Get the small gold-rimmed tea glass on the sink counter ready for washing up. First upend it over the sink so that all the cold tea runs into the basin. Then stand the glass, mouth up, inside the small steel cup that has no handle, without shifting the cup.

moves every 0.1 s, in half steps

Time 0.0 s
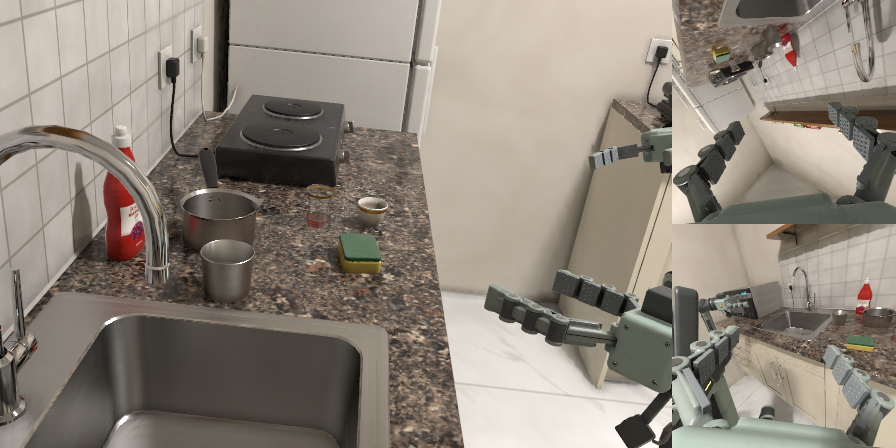C525 R623581504422507438445538574116e694658547 L556581395432507573427482434116e594654314

hold
R500494500 L500494500
R500480500e500482500 L500482500e500482500
R500464500e500464500 L500466500e502466501
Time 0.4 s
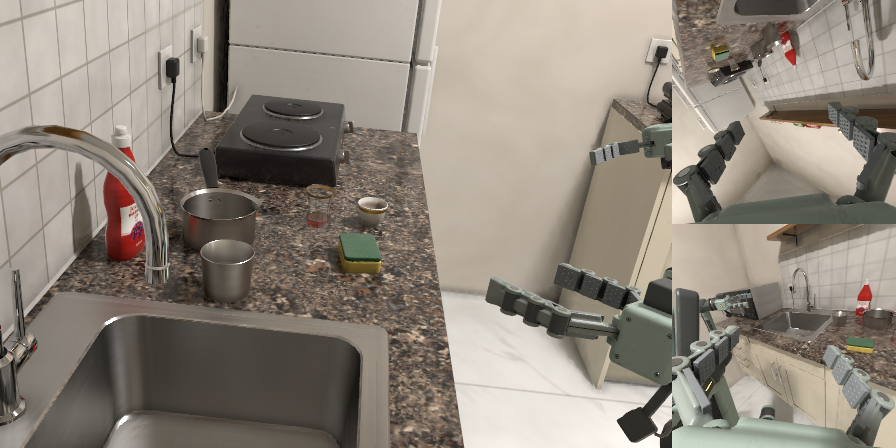C525 R623577504422507438445539574116e693656547 L556578395432507573427482434116e593652314

R500454500e500454500 L500452500e498452499
R500450500e498450503 L500448500e493446500
R500452500e499452502 L500452500e496450499
R500456500e500456500 L500458500e500458500
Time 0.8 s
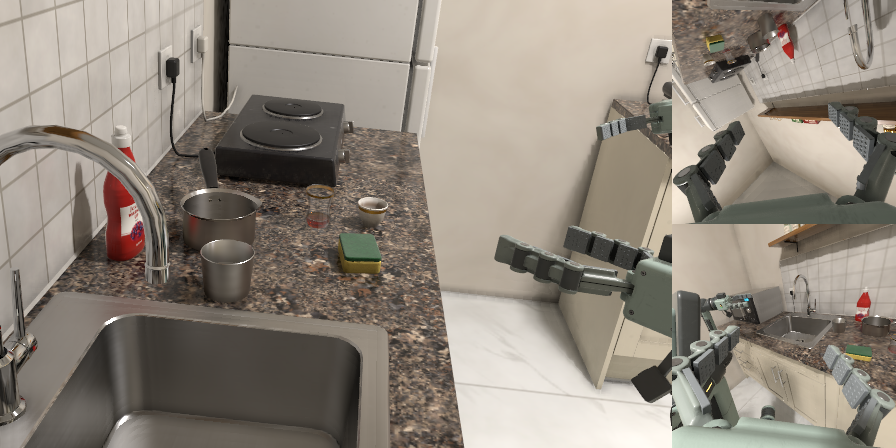C525 R623567504422507438445539574116e693646548 L556567395432507573427482434116e592640314

R500466500e502466497 L500466500e507468500
R500480500e504480495 L500480500e510482500
hold
hold
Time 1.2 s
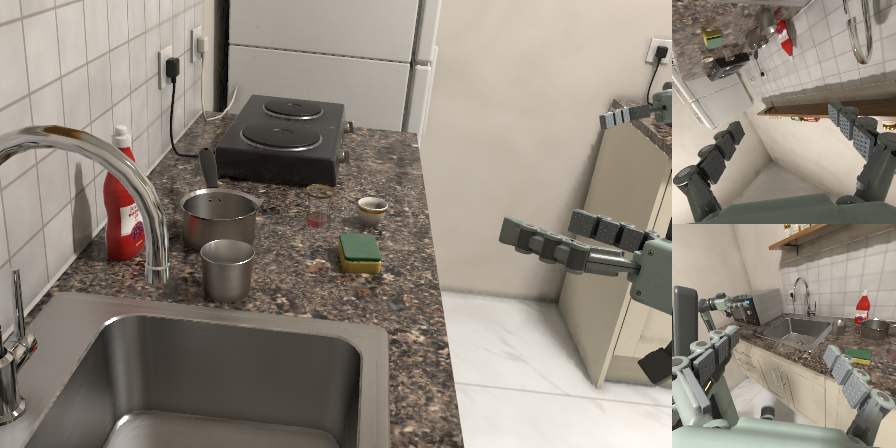C525 R623563504422507438445539574116e694641547 L556563395432507573427482434116e594636314

R500500500
hold
L500500500500500500472
L493502502504500495500
L481506508510500487500
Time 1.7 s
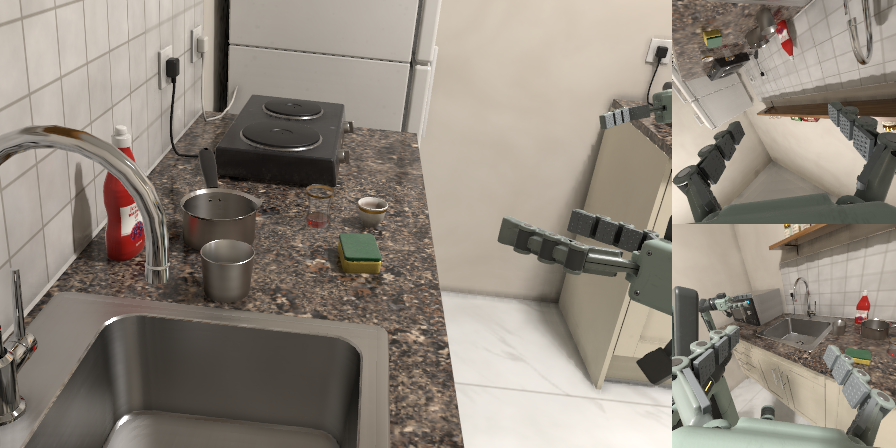C525 R623563504422507438445538574116e694641547 L555563395432507573427484434116e594636314

L462514516519498472500
L444522527530496457500
L434526540536494450500
L432528549537492445500
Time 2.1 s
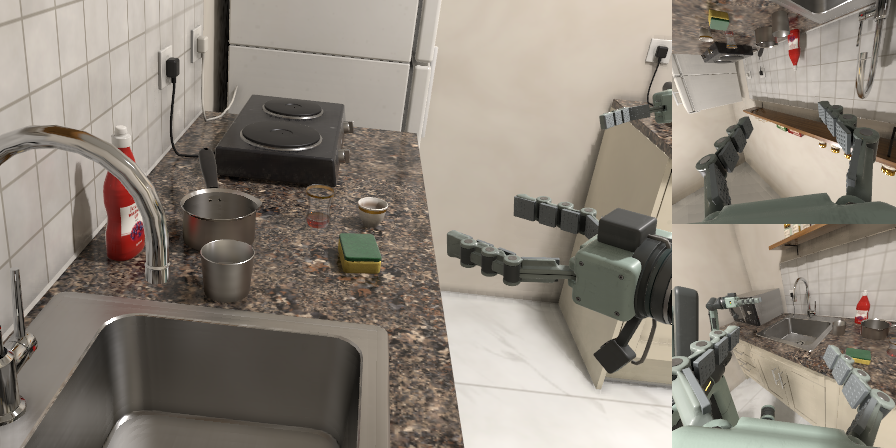C525 R623563504422507438445539574116e694641547 L544568401433512574429519433089e595633312

L435528559537492442500
L439528564537490442500
L444528570535488441500e446446512
L447526576535486441500e430448522
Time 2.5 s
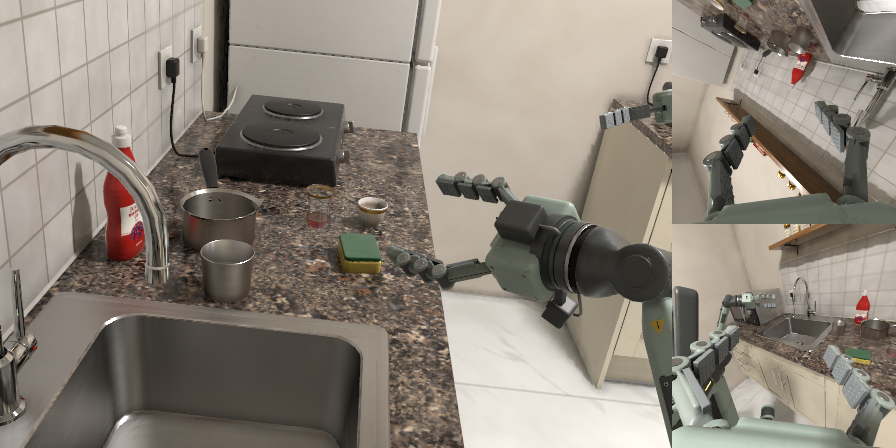C525 R623563504422507438445539574116e694641547 L532573413435520574448559438088e588621313

L451526584534486443500e422448533
L455526589531484443500
L460524592530482445500
L464524596528480443500
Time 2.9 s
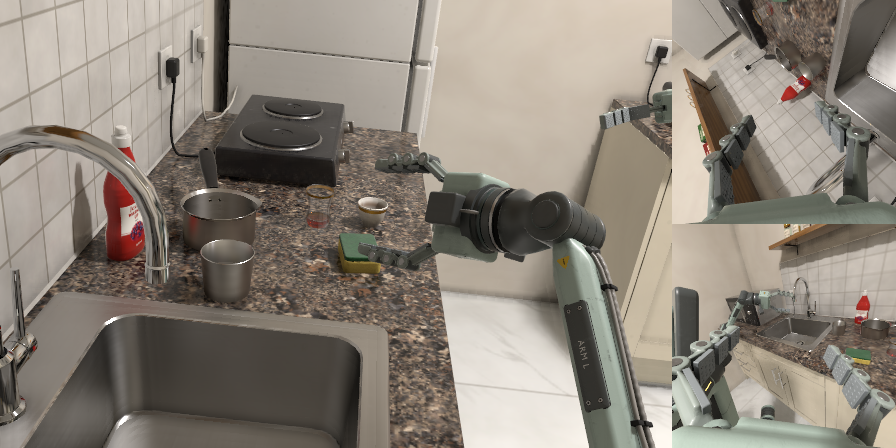C525 R623563504422507438445539574116e694641547 L521579431439531573488587453088e569611322

L468524601527480445500
L471522607526478447500
L476522607523476447500
L479522610522476449500e424482616
